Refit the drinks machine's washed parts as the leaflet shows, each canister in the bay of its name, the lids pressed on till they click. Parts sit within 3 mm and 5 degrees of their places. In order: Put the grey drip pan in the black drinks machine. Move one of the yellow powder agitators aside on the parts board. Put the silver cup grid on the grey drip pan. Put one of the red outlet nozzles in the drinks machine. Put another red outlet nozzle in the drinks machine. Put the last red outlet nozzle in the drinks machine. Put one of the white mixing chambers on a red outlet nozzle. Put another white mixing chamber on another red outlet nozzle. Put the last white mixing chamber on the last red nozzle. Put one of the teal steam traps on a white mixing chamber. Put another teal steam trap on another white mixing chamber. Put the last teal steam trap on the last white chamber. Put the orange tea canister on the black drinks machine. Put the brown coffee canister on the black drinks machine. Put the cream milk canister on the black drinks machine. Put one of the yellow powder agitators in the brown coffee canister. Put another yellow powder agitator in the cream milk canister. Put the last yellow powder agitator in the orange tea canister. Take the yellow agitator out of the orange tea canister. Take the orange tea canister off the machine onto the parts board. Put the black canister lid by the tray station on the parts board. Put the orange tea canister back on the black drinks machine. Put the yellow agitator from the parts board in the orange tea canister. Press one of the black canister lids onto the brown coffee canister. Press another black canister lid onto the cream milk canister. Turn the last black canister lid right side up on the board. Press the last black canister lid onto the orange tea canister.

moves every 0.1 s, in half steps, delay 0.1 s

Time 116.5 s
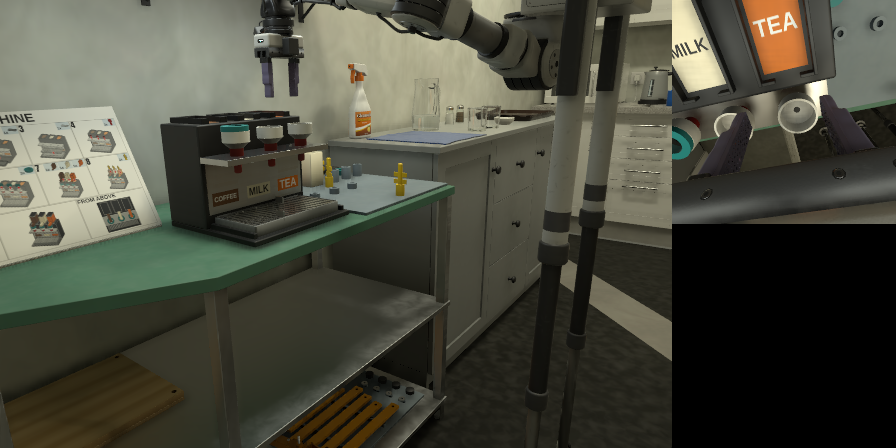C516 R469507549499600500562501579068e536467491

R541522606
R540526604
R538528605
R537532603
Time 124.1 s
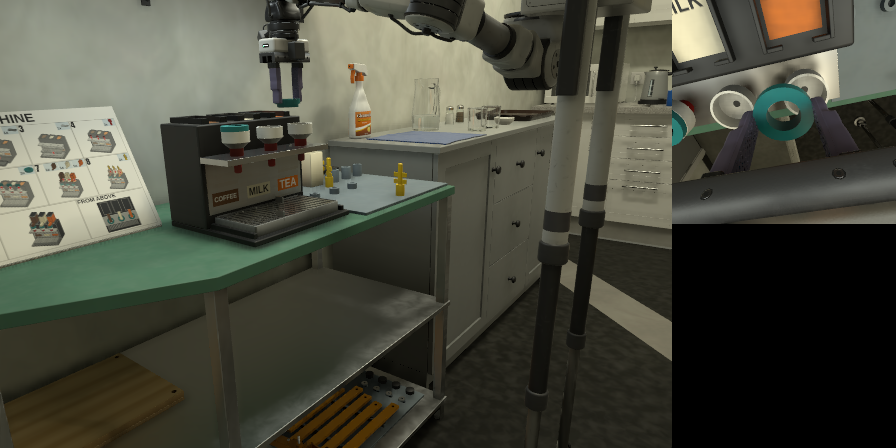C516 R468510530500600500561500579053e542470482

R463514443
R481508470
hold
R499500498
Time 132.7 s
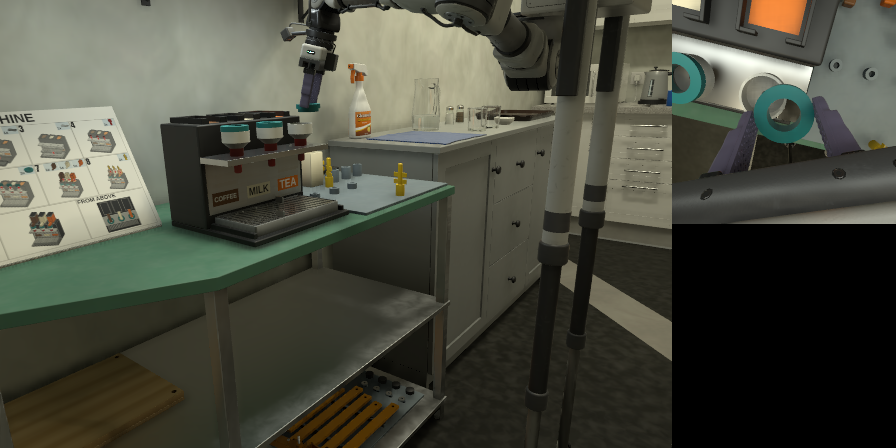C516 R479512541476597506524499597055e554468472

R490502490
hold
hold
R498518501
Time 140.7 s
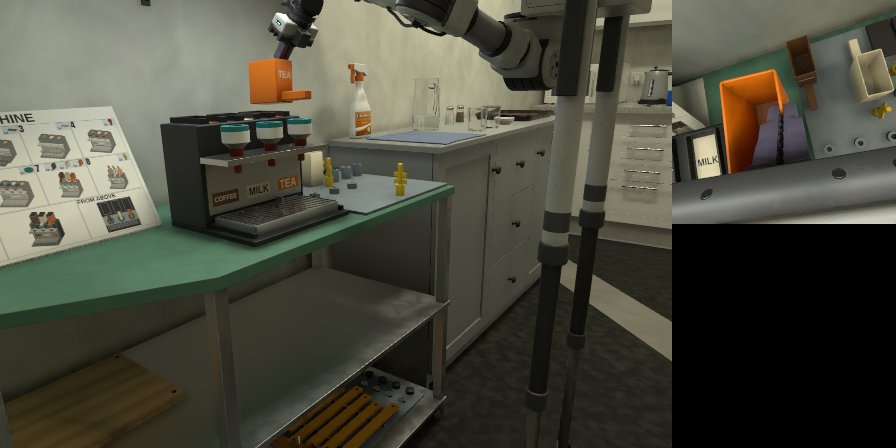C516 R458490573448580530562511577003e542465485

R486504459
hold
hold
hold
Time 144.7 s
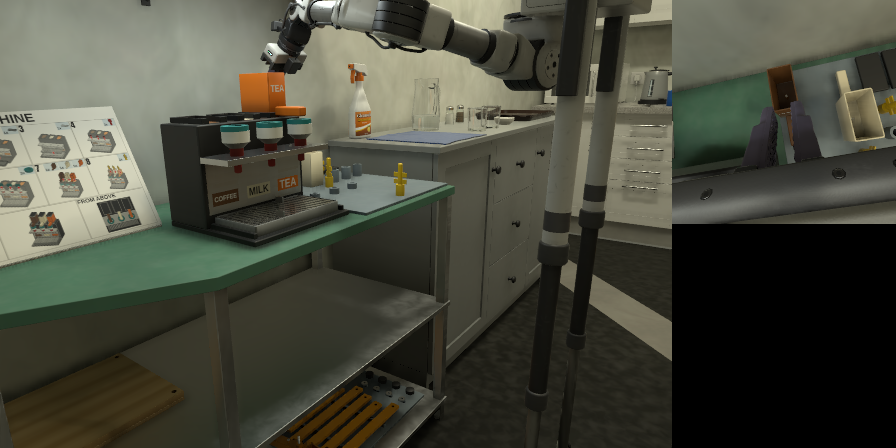C516 R450507600449577538561501580015e527474503

R473590545503498501500
R469592538
R467594527
R467590519
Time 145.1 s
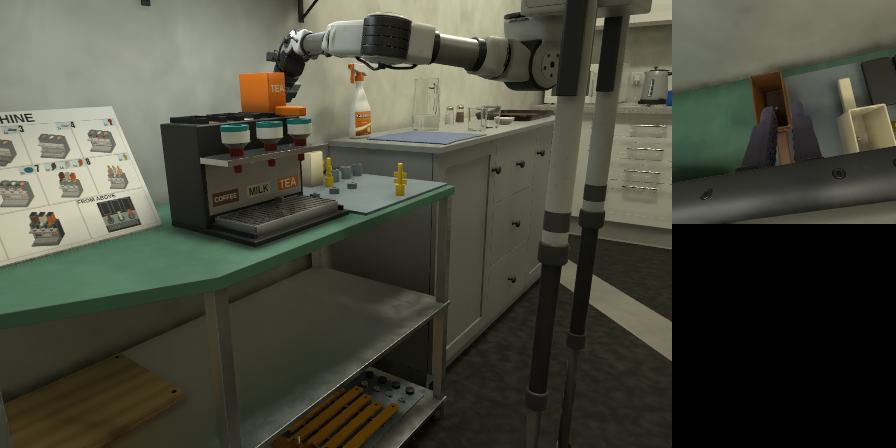C516 R443526609449577538560500580015e522484511

R471576509
R478558506501502502500
R488530502
R496510500
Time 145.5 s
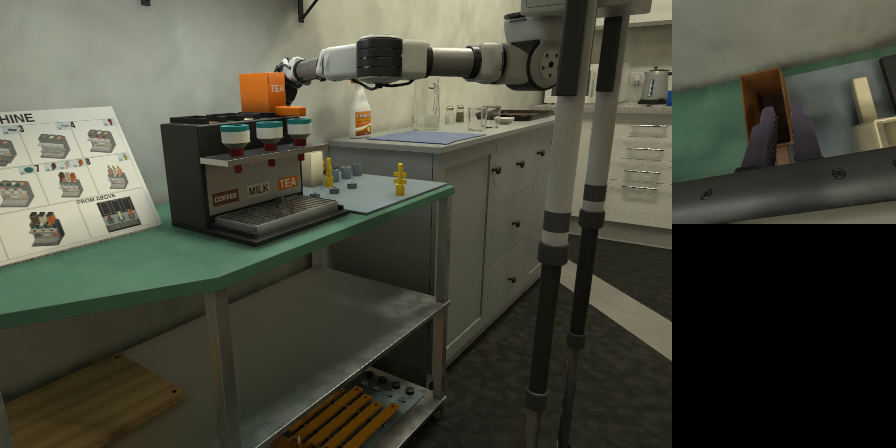C516 R439539610449576539561500579015e521491514

hold
hold
R500516500
R500532500
R500542500
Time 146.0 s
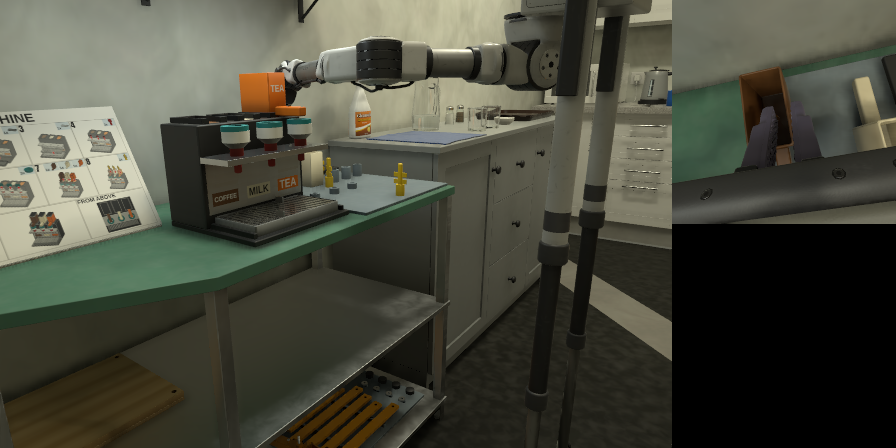C516 R438540610448576539561500580015e521491514

R500544500
R500542500
R502536499
R502522499
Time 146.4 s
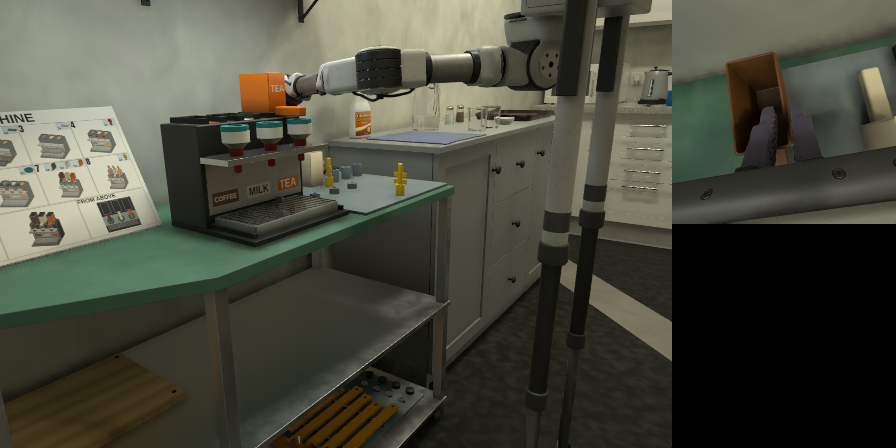C516 R438550610448576539561500580015e520497515

hold
hold
R500500500500500500485
hold
hold
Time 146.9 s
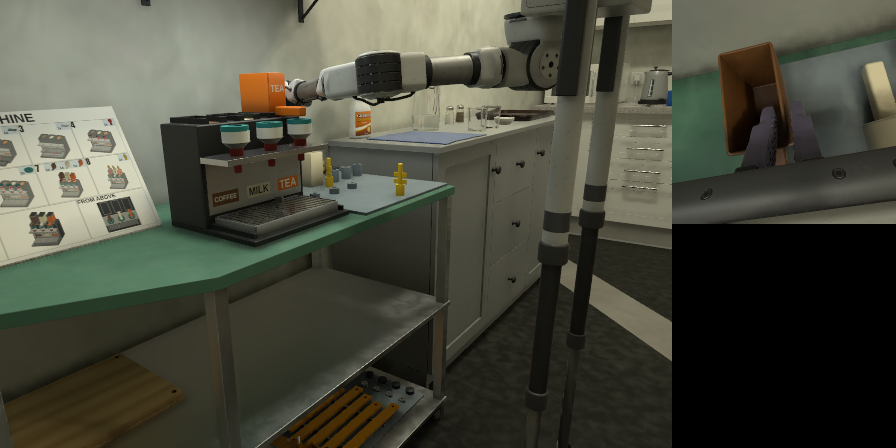C516 R438552610448576539561500580015e520498515

hold
hold
hold
R500488500
R503472498
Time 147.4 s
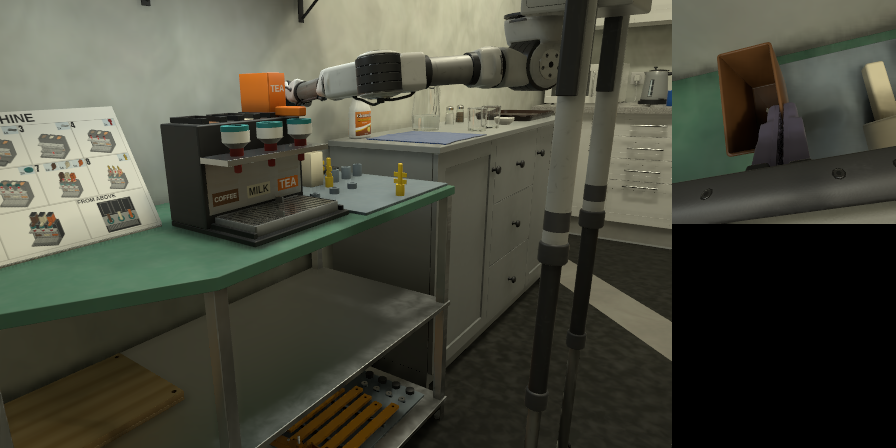C516 R438552610448576539561501580003e521497515

R522448490500498500500
R546430479500496500500
R564422471497494499500
R572422469497494499500
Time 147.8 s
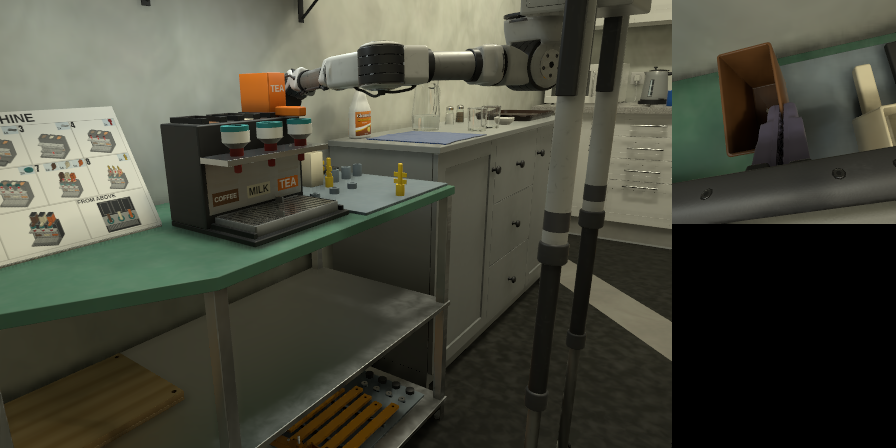C516 R443542608448576538559500580003e522492510

R578426468497492499500
R579428465498492501500
R580428462498492501500
R580428460497494499500
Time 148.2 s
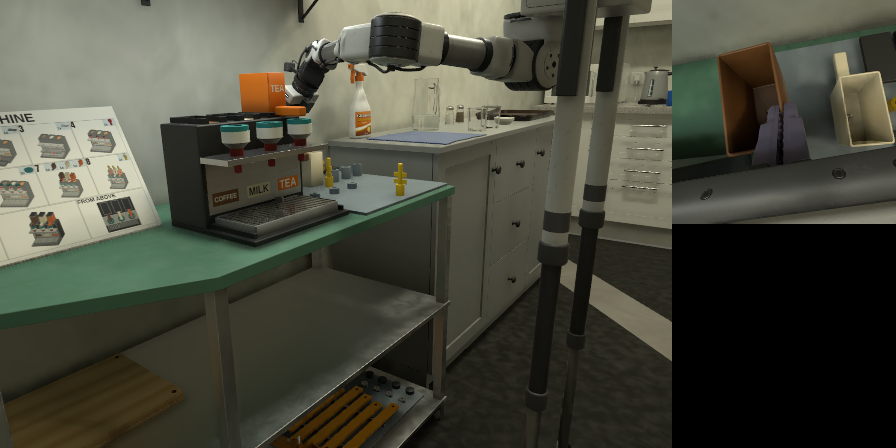C516 R461525600445577534554502584003e529478497

R579430456497494499500
R576430451497494499500
R572432444497494499500
R566432438497494499500
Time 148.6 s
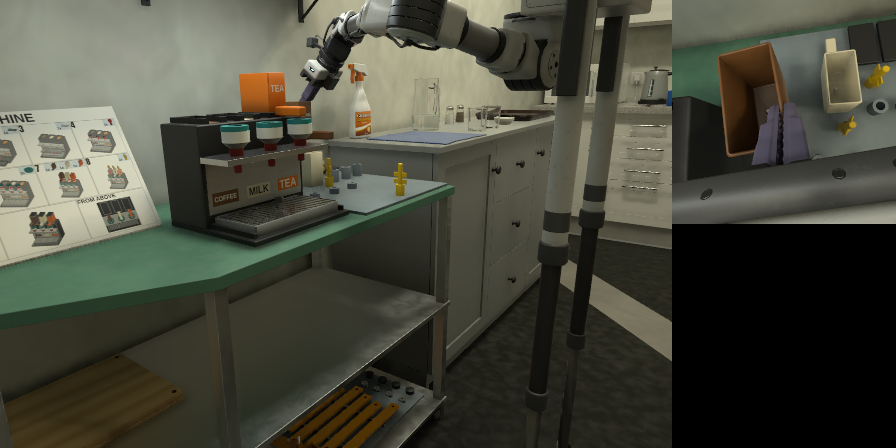C516 R477511591444577530550503586003e539469487

R559434430497496499500
R553436422497498499500
R544438416
R534442410497500499500
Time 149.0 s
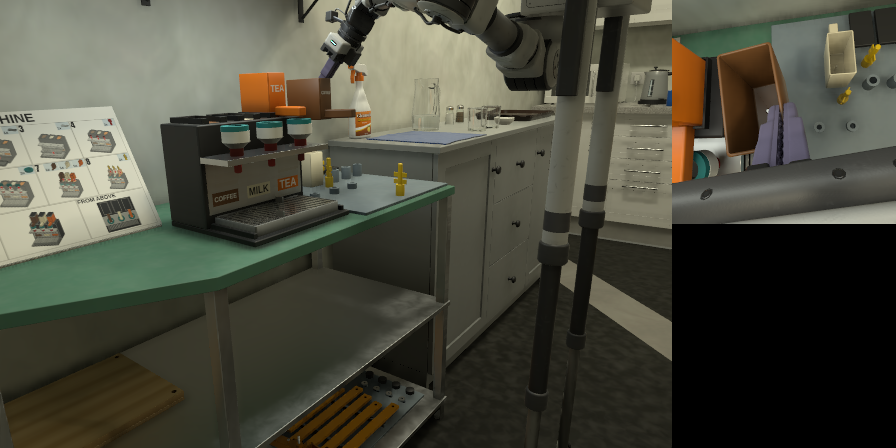C516 R488499578444578528548504588003e549464477

R520446404496500500500
R506448400
R486454398496498500500
R468460399
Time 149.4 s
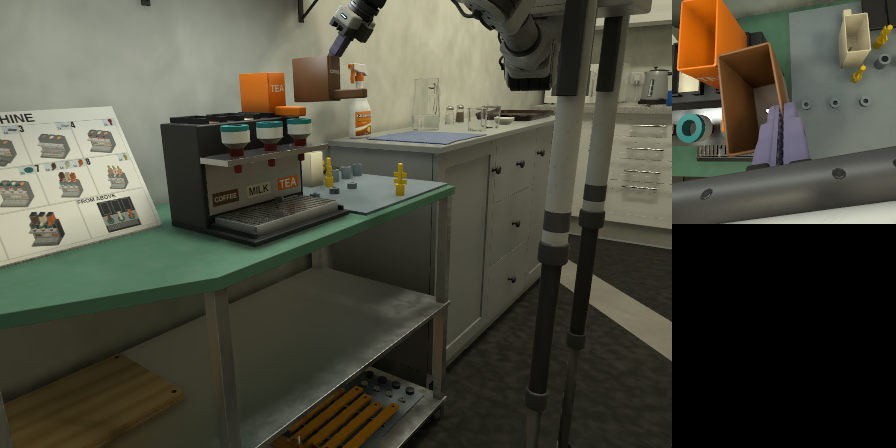C516 R493486556444579526548506587003e567467464

R449468405497498499500
R432476412497498499500
R417488425496498500500
R408496437
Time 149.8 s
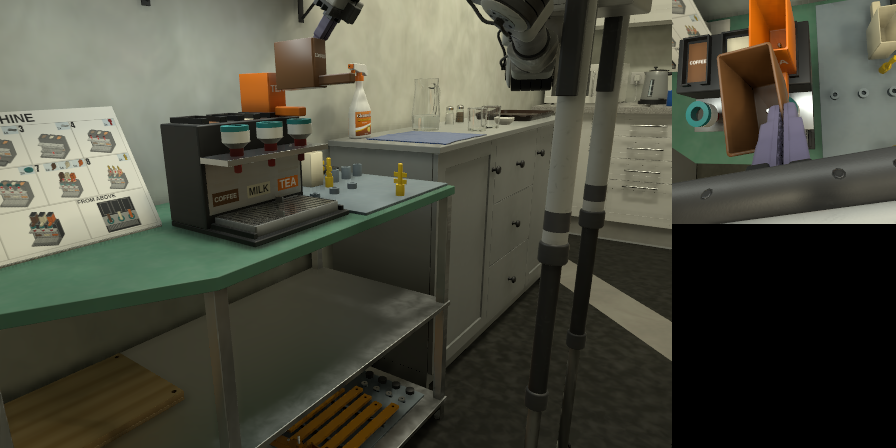C516 R482480537444580523547507588003e569470462

R401504450497502502500
R395510460497506502500
R392518471495510503500
R390524479496512500500
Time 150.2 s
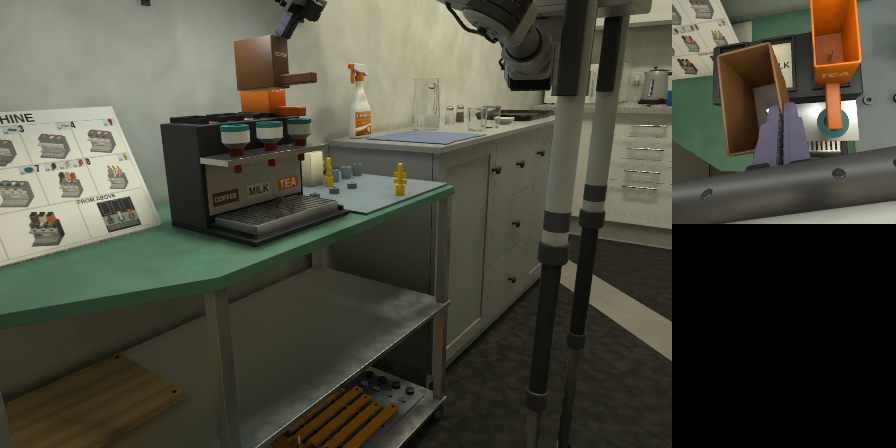C516 R461482526445580523550509586003e559473467

R390526488496514500500
R393528493497514502500
R409526498497512504500
R432520501497510502500
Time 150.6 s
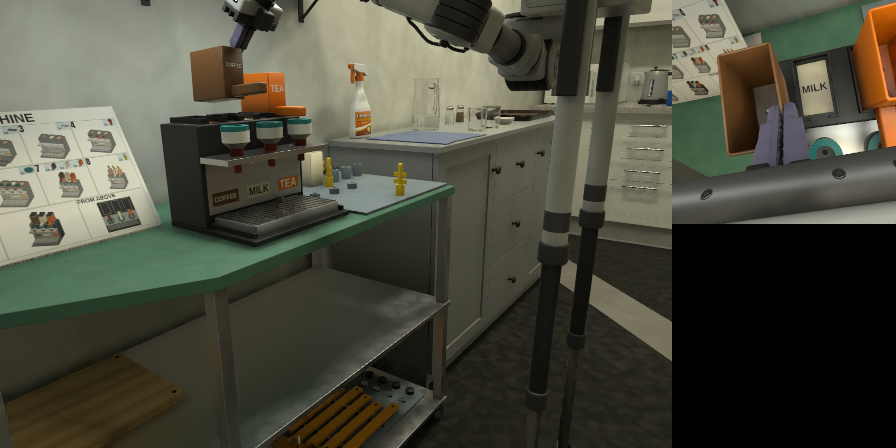C516 R442486524447581526557511581003e548475475

R463510503497506502500
hold
R498498501
hold
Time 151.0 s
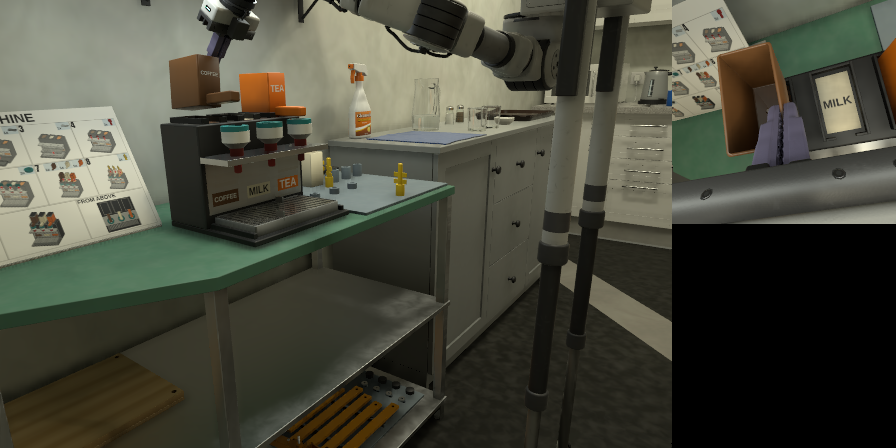C516 R432489524448581527561513578003e542476481

R500500500
R503510501
R505518502498500501500
R505518502
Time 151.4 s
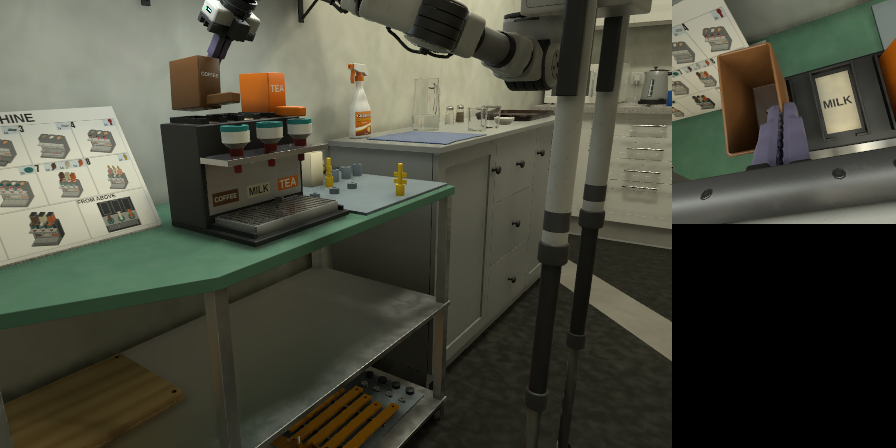C516 R433491524448581527561513578003e542477480

R503512501
R500506500
R499502503
R499500507
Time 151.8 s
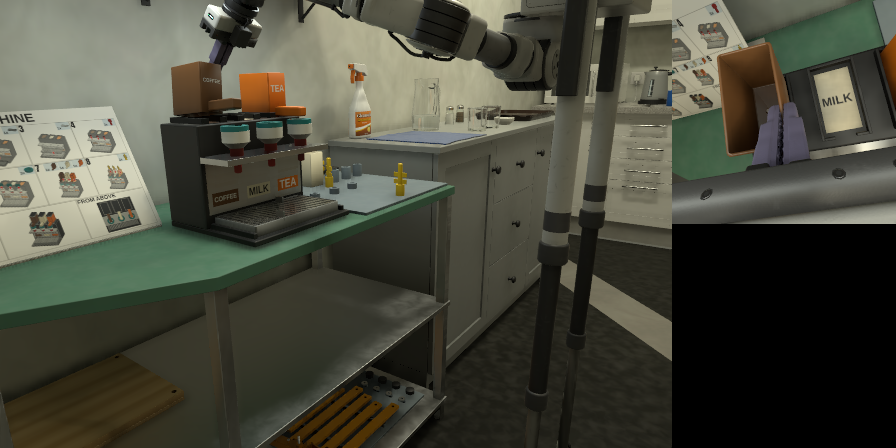C516 R433493524448581527561514578003e542478479

R500500509
R498502501506500499500
R499500494513500499500
R499504489519502501500
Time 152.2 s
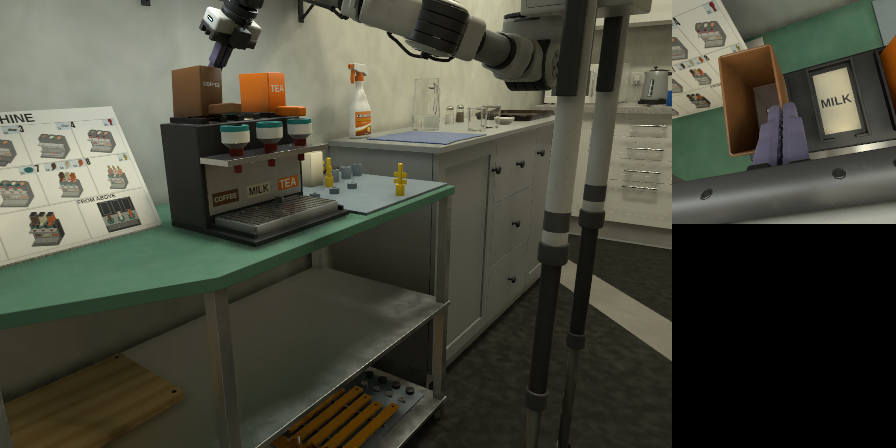C516 R433494524449581529561510579002e542479479

R499510489516500500500
R499512489513500499500
R500510491512500500500
R499506494509500500500
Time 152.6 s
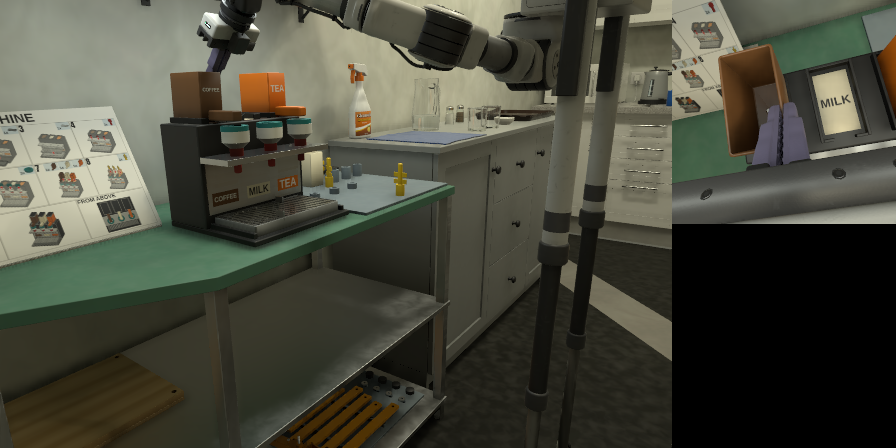C516 R433495522449578537561503579002e543483478

R499506498
hold
hold
R500508500500500500513
hold
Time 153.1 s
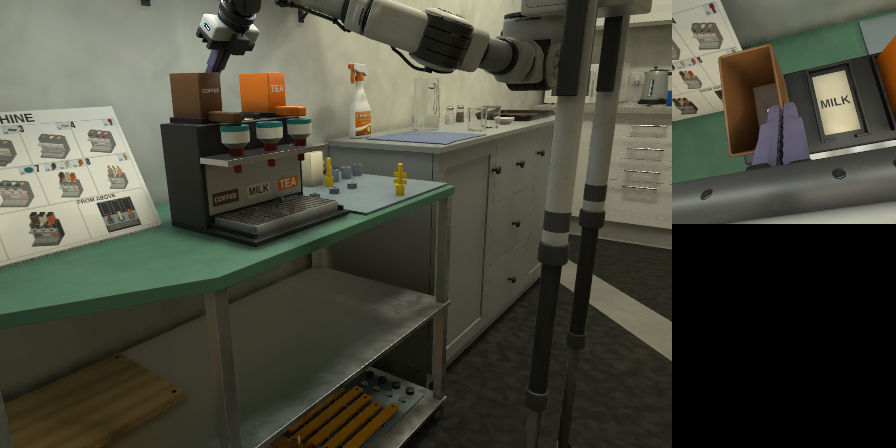C516 R433495521449577539561501579002e543484477

hold
hold
hold
R500498500
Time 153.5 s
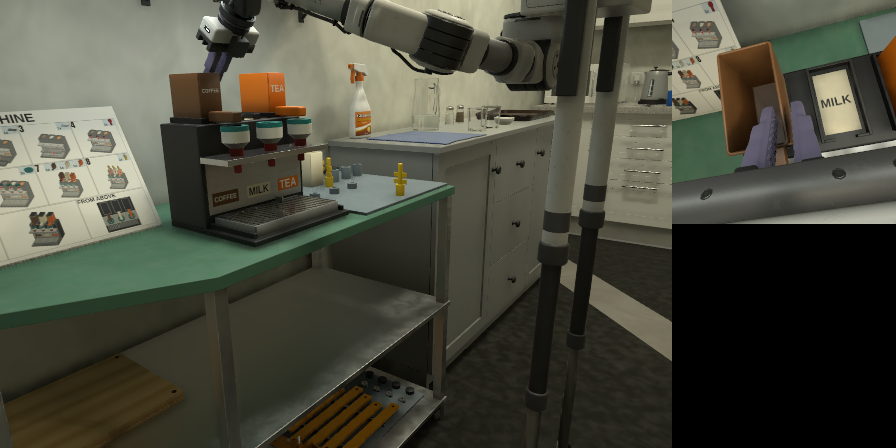C516 R433496521449577539561501579015e543485477

hold
hold
hold
R500470500
R503442505500502500500
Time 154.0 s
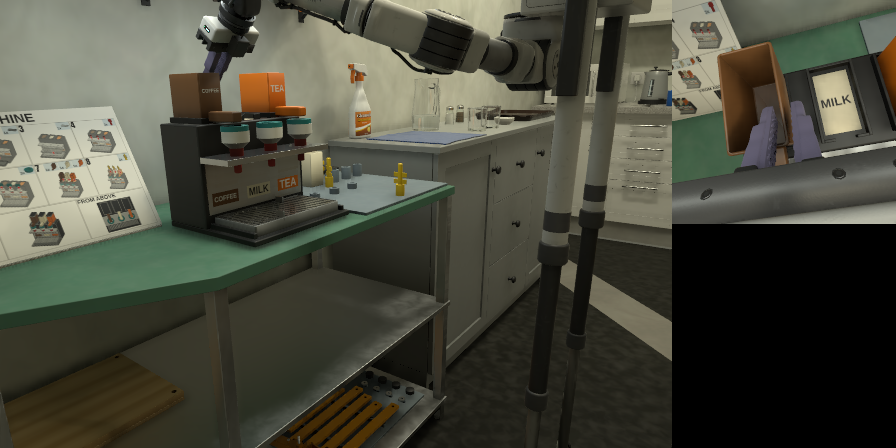C516 R433496521449577539561501579015e543484477

R521438529500510500500
R540456555500520500500
R554474575501526502500
R560486588503530501500
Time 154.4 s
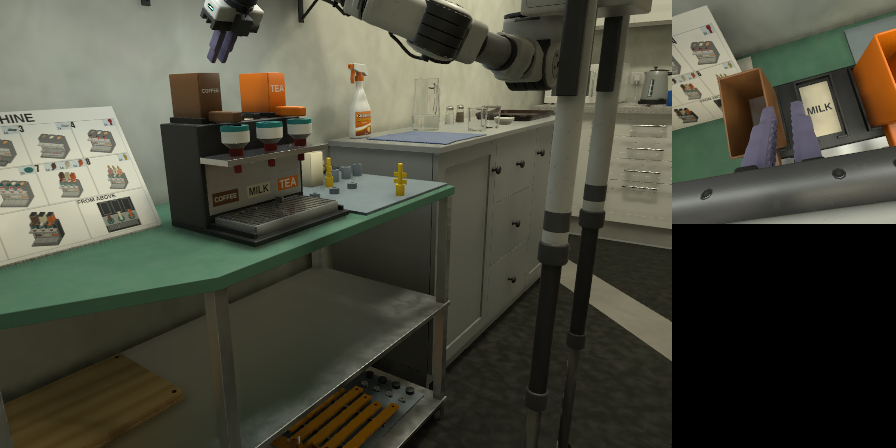C516 R438485529453577543569501573015e543479478

R565496592503532501500
R564500595503534501500
R563506596502534499500
R561510597502534499500
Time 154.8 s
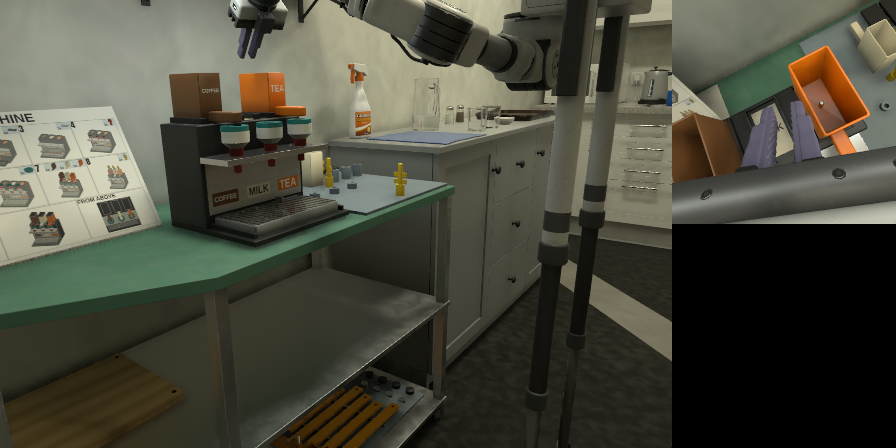C516 R450484546461576553582501558015e543482478

R557516599499534498500
R552520597497536499500
R544528599496536497500
R535536600496536497500
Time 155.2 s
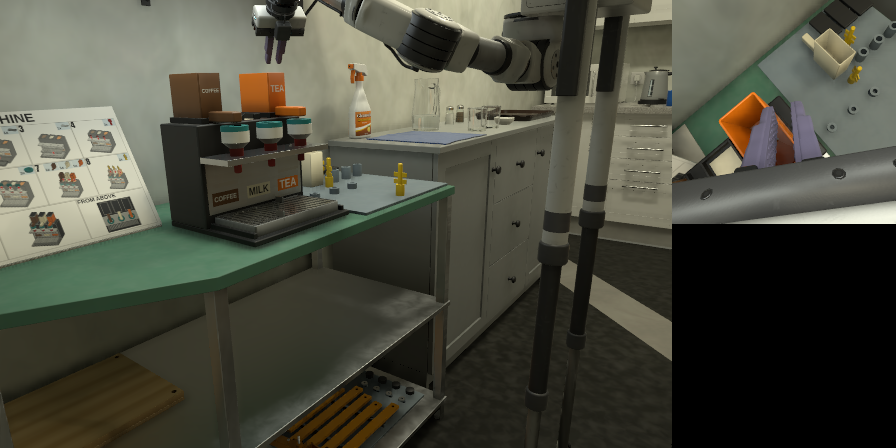C516 R461487566476576560593501536015e538484483

R524542601495536498500
R518546598495538498500
R512550594495538498500
R507554590493538499500
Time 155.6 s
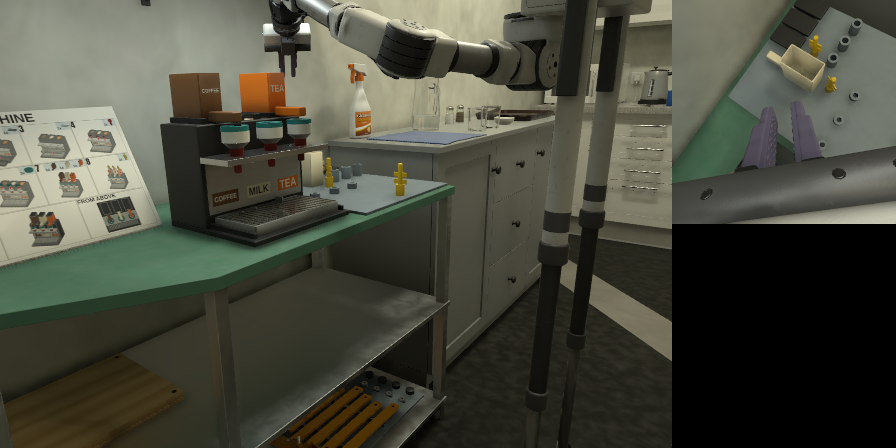C516 R467496590496579561600500506015e527488499

R500560587492536502500
R498568582492536502500
R494572575492536502500
R492576571490536503500
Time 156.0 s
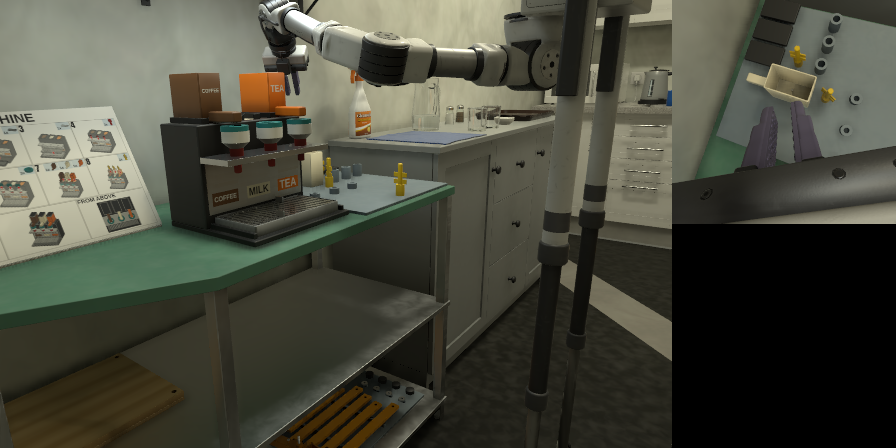C516 R467510608511583555598500479015e520491517

R490580568489536504500
R487580567489536504500
R486582565490536506500
R486582561490534506500
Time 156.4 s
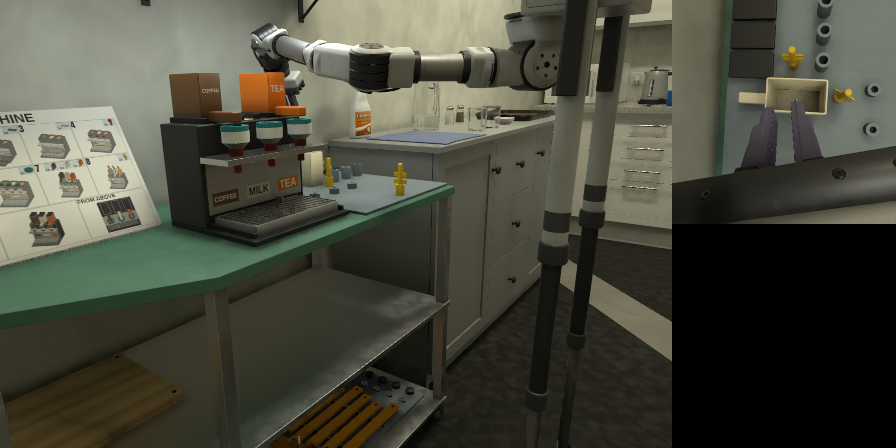C516 R465526622523587544589500454015e517494540

R487570551492528507500
R489552538494520506500
R493528520496512505500
hold
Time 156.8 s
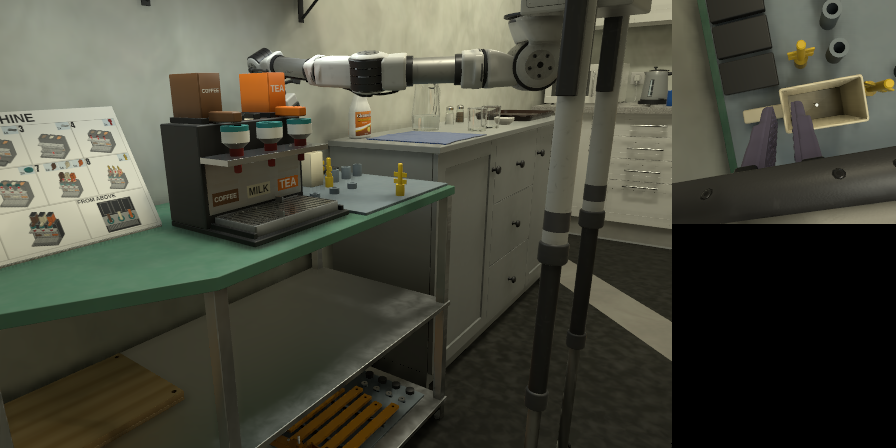C516 R463539632528590535579500438015e519495559

hold
hold
R501518502
R505538504
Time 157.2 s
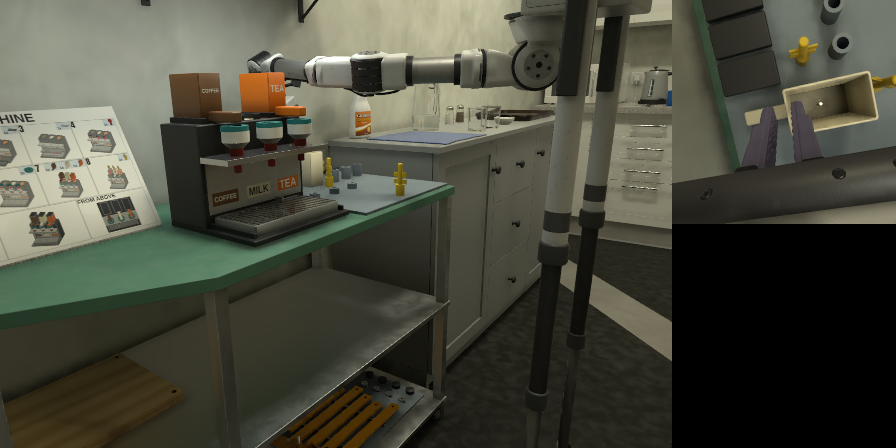C516 R462540632527590534578500438015e519495559

R506548503
R503542501
R500538500
R500532500
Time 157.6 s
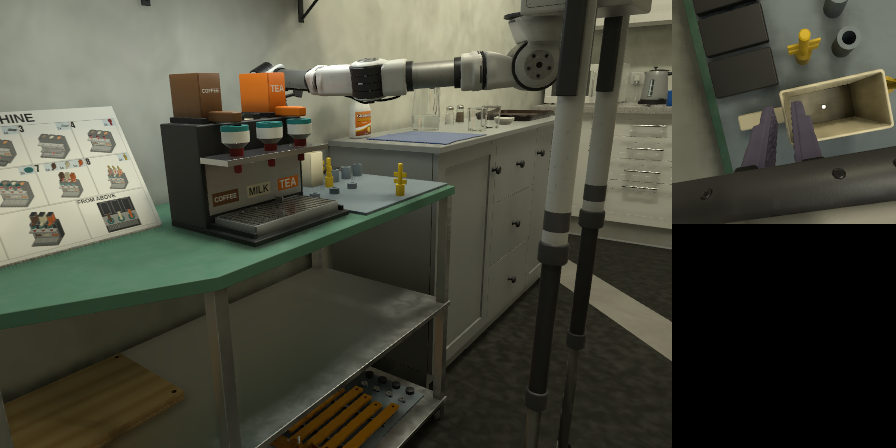C516 R463549632527590534578500438015e519501558

R500518500
R500506500
R500500500
R500500500500498500485
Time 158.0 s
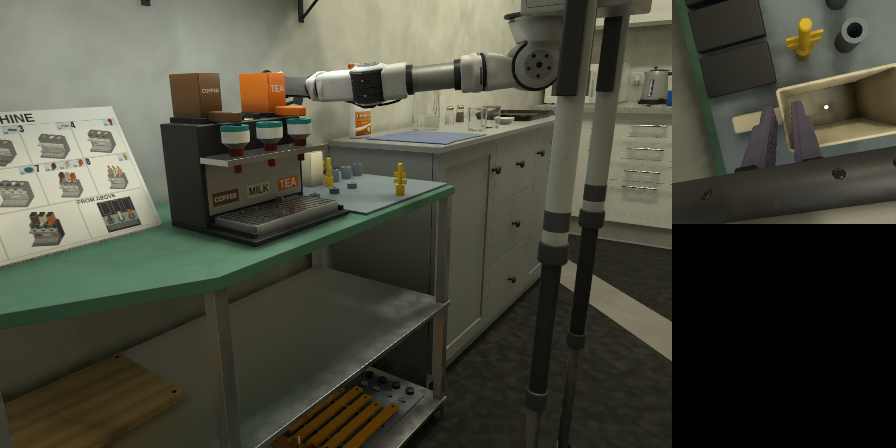C516 R463552632527590534578500438015e519502558

hold
R500500500500500500500
hold
hold
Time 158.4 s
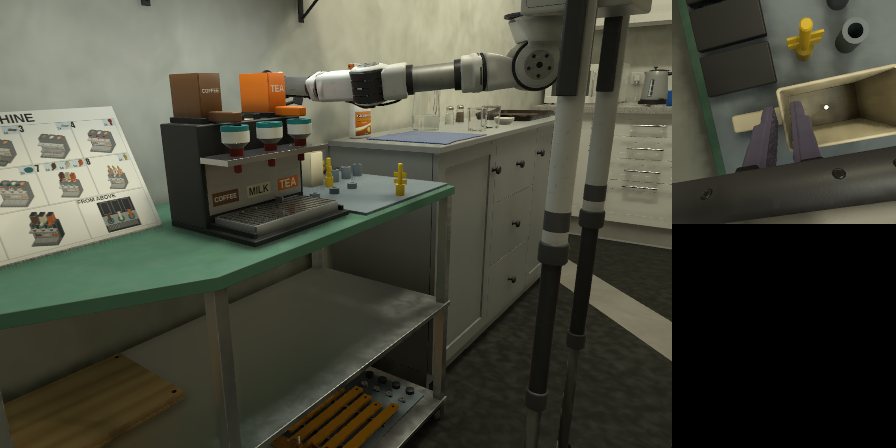C516 R463552632527590534579500438007e519502558

hold
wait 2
R500488500
R500472500500498500500
R499446498500488500500
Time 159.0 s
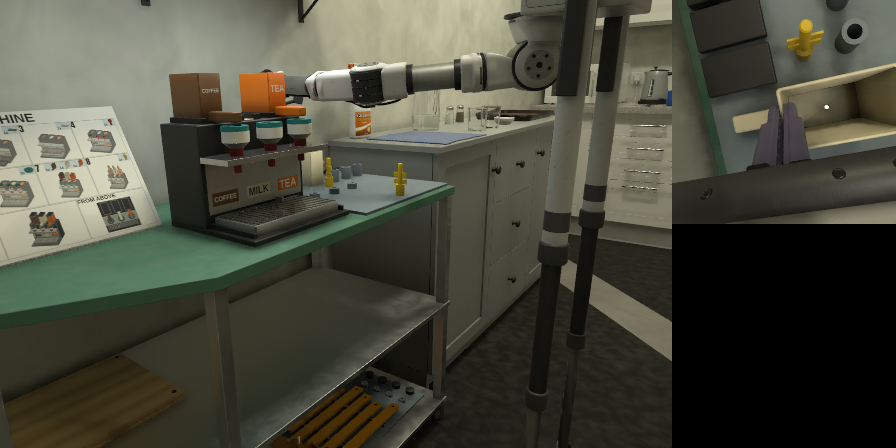C516 R463551632527590534579500438002e519502558

R497426495500476500500
R496420493500466500500
R498428492500462500500
R502436492502462499500
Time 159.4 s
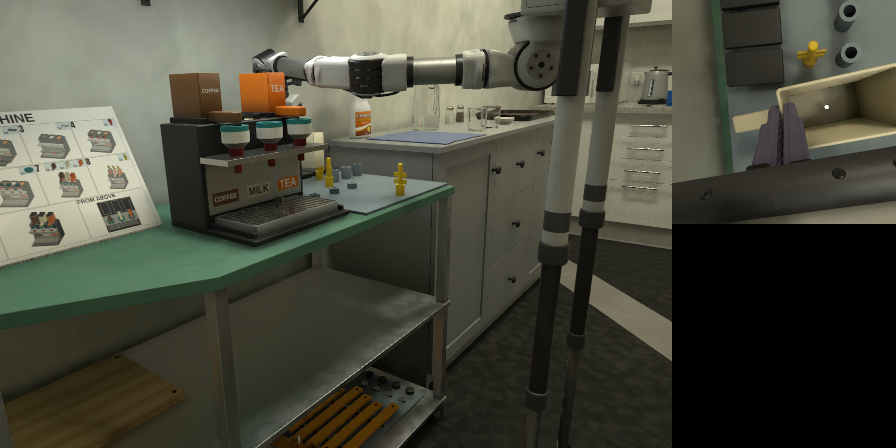C516 R462535631518590539590500457002e517495548

R509444488502462499500
R521454484500460500500
R532462480499460498500
R544472476499460498500
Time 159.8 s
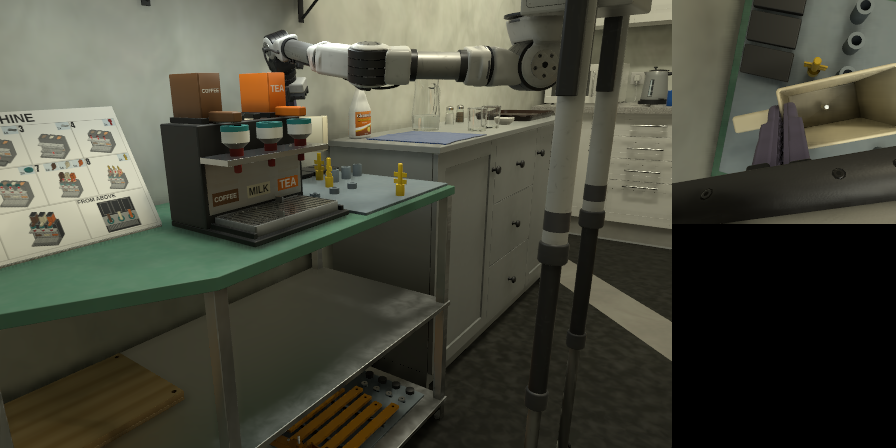C516 R466525628506590543599501485002e517491534

R555480471502460499500
R562490468502460499500
R568496466501460497500
R573502466499462498500e518492435
